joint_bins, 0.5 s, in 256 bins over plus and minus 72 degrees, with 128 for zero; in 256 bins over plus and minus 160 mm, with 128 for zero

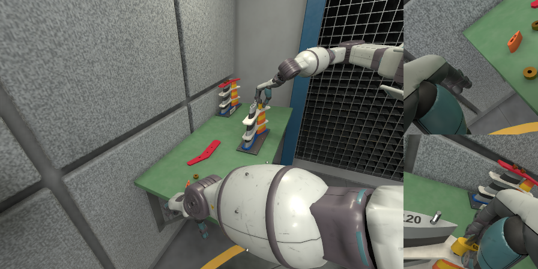R joints 113 102 -93 132 47 -83 90, 500 -587 1015, 5 -4 -100, 57 -82 6, 8, tips 21 45 152, 32 74 154, 9 73 153. L joints 121 29 -123 76 93 -26 16, 899 95 863, -1 0 -100, -83 56 1, 119, tips 21 14 152, 34 -128 154, 9 -130 155. Torso joints 457. Base. Camera 787 480 1422, 8 -87 -49, -100 -5 -8

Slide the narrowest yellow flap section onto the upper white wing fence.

127 128 127 128 126 130 130 0 125 109 136 129 140 133 129 135 131 128 128 128 128 128 128 128 255 128 128 128 128 128 128 128 128 128 128 128 128 128
